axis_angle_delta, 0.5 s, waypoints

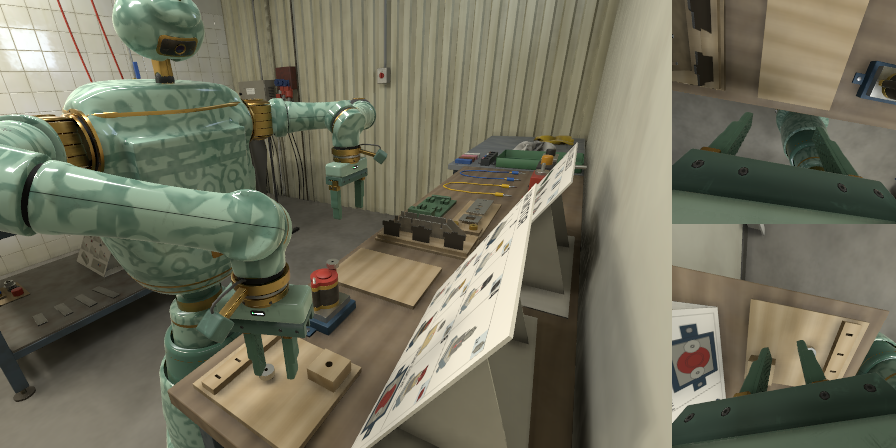R 528 -207 80, 0 0 -100, -92 -40 0, 36. L 381 223 149, 0 0 -100, -5 -100 0, 84. Base. Camera 811 -443 433, -53 76 -38, 83 56 -5

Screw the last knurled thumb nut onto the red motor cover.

right position: 0.6 -1.8 -3.3; rotation: 0.00 0.00 1.00 39.9
left position: 0.0 0.0 0.0; rotation: -0.59 -0.79 -0.14 0.2
base: 0.0 0.1 0.0
